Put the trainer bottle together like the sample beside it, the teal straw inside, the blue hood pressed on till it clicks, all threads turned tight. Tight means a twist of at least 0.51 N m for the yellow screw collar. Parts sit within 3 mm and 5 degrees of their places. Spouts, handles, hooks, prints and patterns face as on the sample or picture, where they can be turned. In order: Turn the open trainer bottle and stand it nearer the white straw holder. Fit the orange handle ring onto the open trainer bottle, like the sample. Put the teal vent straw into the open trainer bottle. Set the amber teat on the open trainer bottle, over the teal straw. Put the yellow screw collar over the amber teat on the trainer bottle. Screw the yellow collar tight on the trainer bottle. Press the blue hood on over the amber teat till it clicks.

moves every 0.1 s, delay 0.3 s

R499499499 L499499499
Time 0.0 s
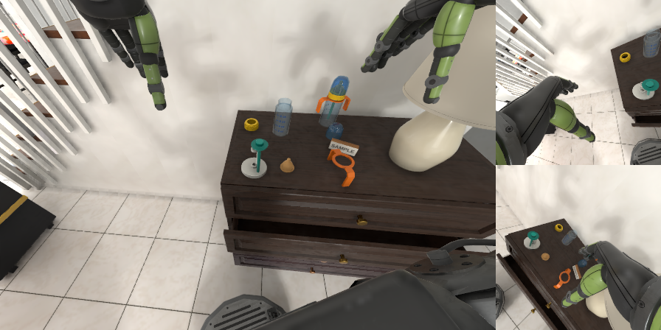C547 R559530324499600500470499595096t515488623i521606624m504606625r487607622l472604602e622522267 L466534324500600500531500405096t515512623i521394624m504394625r487393622l472396602e406505265

hold
Li501500500r500511501l500502501
Li502500500m501500500r500542494l502524507
Li502500500m502500500r502563467l506554496
Lr503550448l507561468
Ll505538455
Ll501511465
Ll500500486
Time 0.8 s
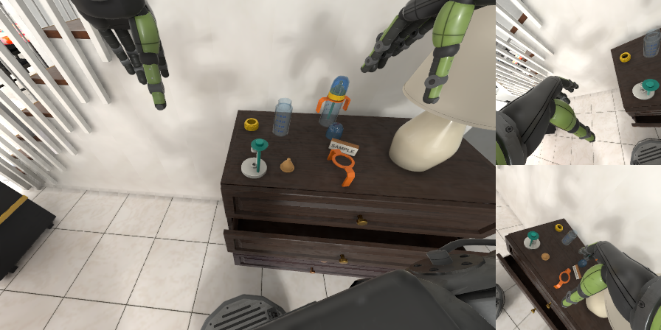C547 R559530324499600500470500595096t515488623i521606624m504606625r487607622l472604602e622522267 L466534324500600499531499405096t515512623i523395624m505394625r488438613l474424609e406505265

Lr500499495l501500495
Ll501499497
Ri501500500r500489501l500498501 Lr500500498l501500498
Ri502500500m501500500r500458494l502476507 Lr500500499l500499499
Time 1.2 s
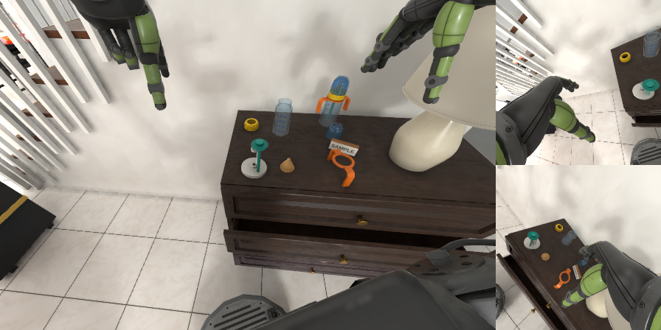C547 R559531324499600500470500595096t515488623i521606624m504606625r487607622l472604602e622522267 L466534324500600499531499405096t515512623i523394624m506394625r490460571l478462563e406505265

Ri502500500m502500500r502437467l506446496
Rm502500500r503450448l507439468
Rl505462455
Rl501489465
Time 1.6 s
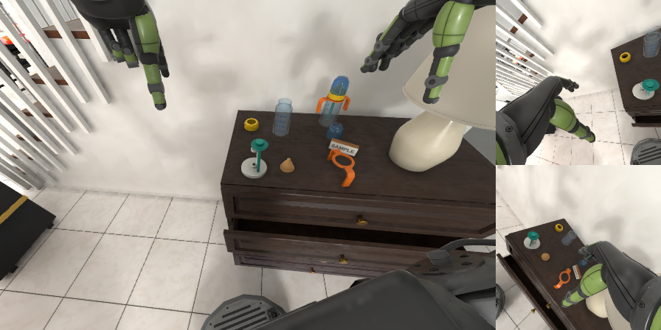C547 R559531324499600500470500595096t515488623i522605624m504606625r487589622l472597606e622522267 L466534324500600499531499405096t515512623i523394624m506394625r490460567l479462560e406505265

Rl500500486
Rr500501495l501500495
Rl501501497
R500499498r500500498l501500498
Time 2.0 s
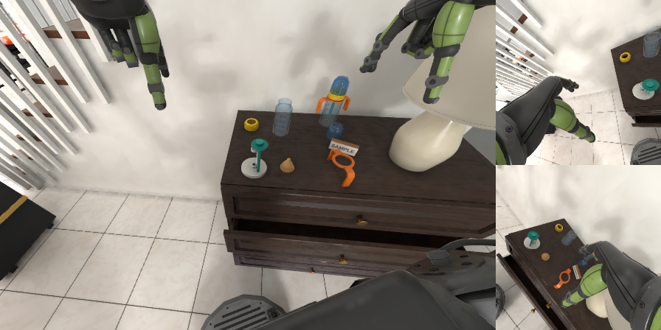C547 R559530324499600500470500595096t515488623i523606624m506606625r490539571l479538566e622522267 L466534324500600499531499405096t515512623i523394624m506394625r490460566l479461560e406505265

R502500498500501501500r500500499l500501499
R505501499500502502500e503506498
R507502500500503502500e504507496
R508502499500503503500e504510497
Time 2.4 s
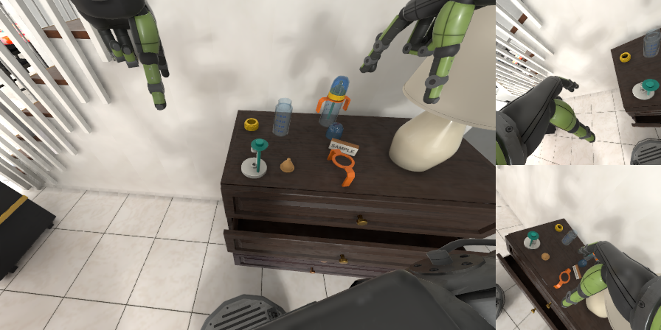C547 R560531324499600500470500595096t515488623i523606624m506606625r490540567l479538560e622522267 L466534324500600499531499405096t515512623i523394624m506394625r490460566l479461560e406505265

R508504499499503504500e505513498
R509505500499503504500e505514499
R509506501499504504500e505515500
R508508501499504505500e505517500
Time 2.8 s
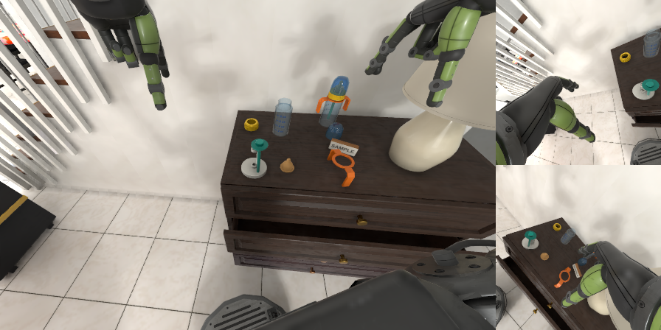C547 R563532324495600500474499596096t515488623i523606624m506606625r490540566l479539560e624526265 L466534324500600499531499405096t515512623i523394624m506394625r490460566l479461560e406505265

R506509501498503505500e505518501
R505509501498502505500e504520504
R502510502498502505500e503520506
R499510503498501505500e502520508
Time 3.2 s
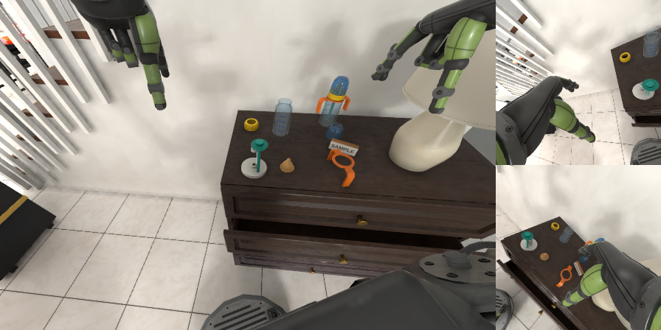C547 R566535325488599498479499598096t515488623i523606624m506606625r490540566l479539560e626533265 L466534324500600500531500405096t515512623i523394624m506394625r490460566l479461560e406505265

R497510504498500505500e501519510
R494509504498499504500e500519513
R490508504498499503500e498515517
R487508504498498502500e496513517
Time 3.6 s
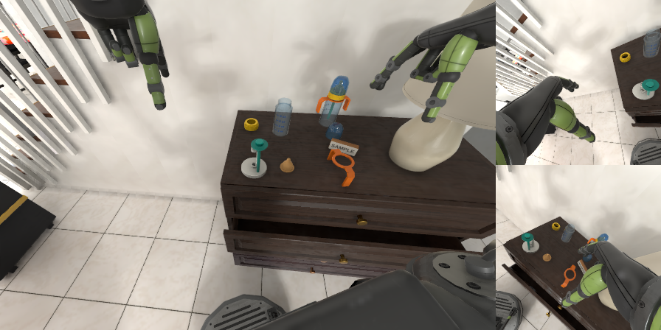C547 R567540326479598496481501598096t515488623i523606624m506606625r490540566l479539560e627541268 L465534324500600500531500405096t515512623i523394624m506394625r490460566l479461560e406505265

R485505504499497501500e495510518
R483504504500497500500e494508519 L499499498
R481502503500497500500e493502518 Le500498500
R480501503500496498500e492498518 Le501499499
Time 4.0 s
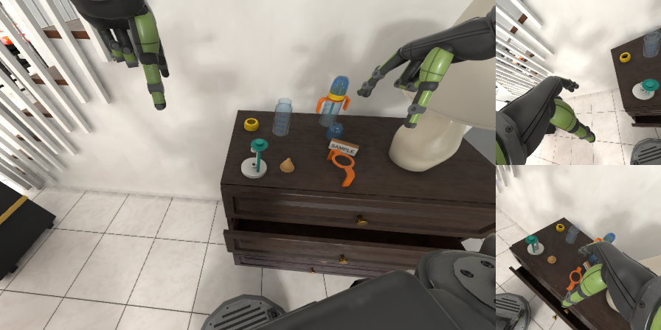C547 R564544329474596492479503598096t515488623i523606624m506606625r490540566l479539560e626548275 L465534324500600499531499405096t515512623i523394624m506394625r490460566l479461560e406505265

R480498502501496497500e490496518
R480497501501497496500e490494519
R481497500502497495500e491492516
R483497500502498495500e492490513
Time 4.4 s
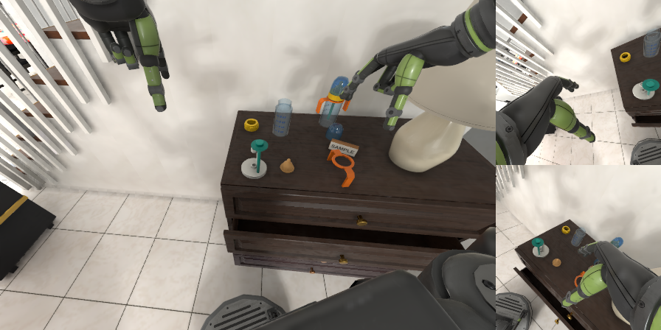C547 R556547331475596490474503597096t515488623i523606624m506606625r490540566l479539560e623550283 L465535324500600499531499405096t515512623i523394624m506394625r490460566l479461560e406505265

R485496499502498495500e492488511
R486495499503498494500e492485509
R488494498503499494500e493486508
R490494498503500495500e493486506
